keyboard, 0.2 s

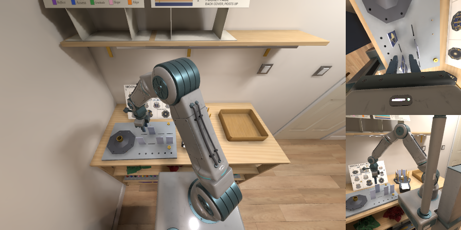R -182 619 432, 1 100 0, 17 0 99, 30. Base. Head -1 49. Camera 812, 0 75 66, 100 0 0

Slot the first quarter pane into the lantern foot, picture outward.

> a27 f18 s17 q7
